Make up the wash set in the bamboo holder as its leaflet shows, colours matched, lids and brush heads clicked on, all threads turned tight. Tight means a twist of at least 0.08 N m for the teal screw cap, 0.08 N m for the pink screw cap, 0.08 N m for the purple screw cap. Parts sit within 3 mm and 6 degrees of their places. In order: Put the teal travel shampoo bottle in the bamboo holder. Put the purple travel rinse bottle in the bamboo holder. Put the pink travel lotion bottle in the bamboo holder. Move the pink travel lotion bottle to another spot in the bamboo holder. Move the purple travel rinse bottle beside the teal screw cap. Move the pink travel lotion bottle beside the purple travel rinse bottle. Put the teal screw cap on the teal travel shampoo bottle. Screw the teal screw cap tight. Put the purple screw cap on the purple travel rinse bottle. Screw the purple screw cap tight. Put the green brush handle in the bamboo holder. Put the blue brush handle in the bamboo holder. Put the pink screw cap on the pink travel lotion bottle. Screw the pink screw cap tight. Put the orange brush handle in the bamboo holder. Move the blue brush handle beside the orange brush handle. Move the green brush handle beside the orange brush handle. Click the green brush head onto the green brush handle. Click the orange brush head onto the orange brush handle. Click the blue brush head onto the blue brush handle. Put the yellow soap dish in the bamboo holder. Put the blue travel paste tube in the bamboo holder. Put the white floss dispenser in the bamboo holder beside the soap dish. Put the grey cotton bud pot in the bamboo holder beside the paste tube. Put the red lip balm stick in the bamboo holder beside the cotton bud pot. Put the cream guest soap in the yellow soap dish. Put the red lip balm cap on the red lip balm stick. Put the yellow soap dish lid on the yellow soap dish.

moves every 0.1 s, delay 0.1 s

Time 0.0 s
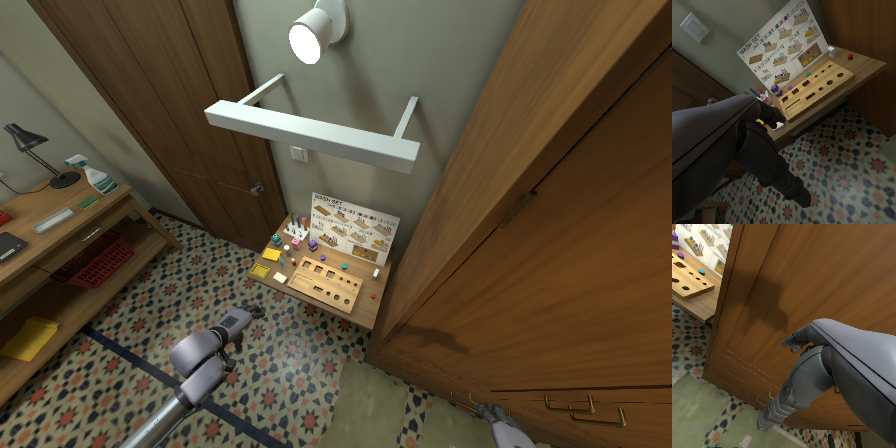C553 R583677230500600500538500592096t515488623i526605624m505606625r484606622l460602603e552639130 L428700293500600500462500408096t515512623i526395624m505394625r484394622l460398603e383635199 E522553

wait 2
Lr501511501l500502501
Lr504542494l505524507
Lr505563467l511553495
Lr503549448l512560467
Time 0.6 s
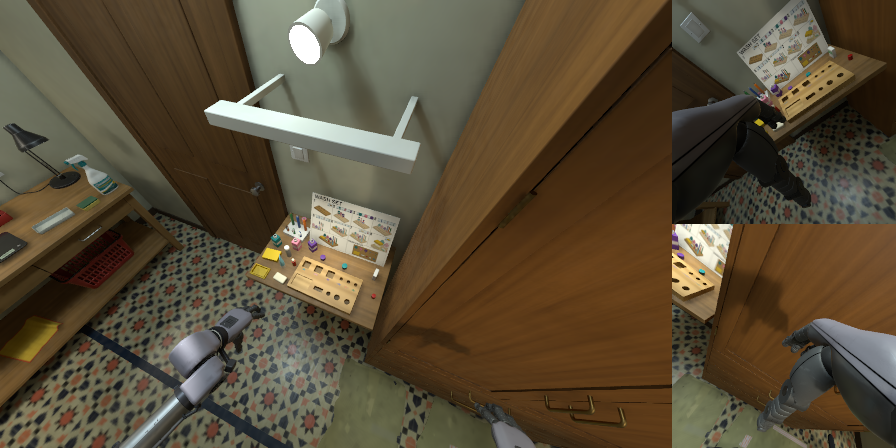C553 R583677230500600500538500592096t515488623i526605624m505606625r484606622l460602603e552639130 L428700293500600500462500408096t515512623i526395624m505394625r487425620l464414609e383635199 E522553

Lr501521458l507537454
Lr500503480l501509467
Lr500501493l499498485
Lr500500495l500499494
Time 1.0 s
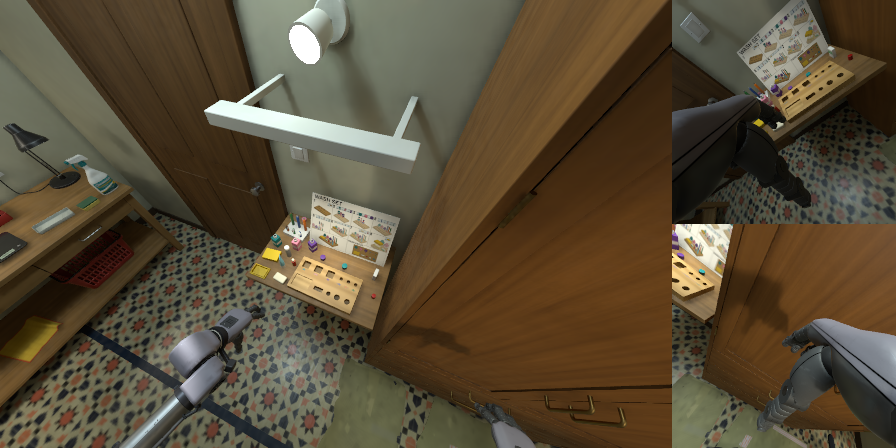C553 R583677230500600500538500592096t515488623i526605624m505606625r484606622l460602603e552639130 L428700293500600500462500408096t515512623i526395624m505394625r489460570l473463564e383635199 E522553

R505503499501502498500 L501496506500499500500t500496501i500503501m500504500
R513509497502506496500 L501489516499497499500t500493501i499507501m500507500
R518517494503509494500 L502481527499496499500t500491501i499510501m500510500
R518524492503508494500 L502476532499495499500t500490500i499510500m500510500
